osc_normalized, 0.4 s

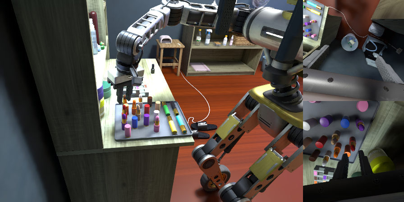R 560 -137 98, 6 -17 -98, 94 34 0, 25. L 460 241 406, 0 0 -100, 0 100 0, 110. Base. Camera 680 458 469, -30 -79 -53, -94 33 5

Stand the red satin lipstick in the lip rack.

[0.000, 0.009, -0.036, 0.004, 0.001, -0.006, 0.55, 0.000, 0.000, 0.000, 0.000, 0.000, 0.000, -1.00, 0.000, 0.000, 0.000]
